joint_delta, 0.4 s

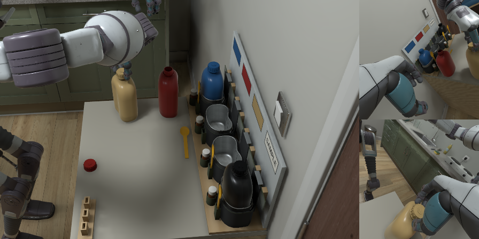R joints 144 24 -120 104 -31 53 101, 576 78 207, 0 0 -100, -62 79 0, 39, tips 20 27 153, 34 86 154, 9 87 154. L joints 121 88 -83 119 97 -52 -4, 630 385 284, 13 -9 -99, -81 57 -15, 52, tips 21 -22 153, 34 -94 155, 9 -95 154. Torso joints 416. Base. Camera 816 -1060 1102, -2 71 -70, 100 4 1

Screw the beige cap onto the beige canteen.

R499500500500500499499519t501489500i500511500m500511500 L500500500500500500500501t500500500i500500500
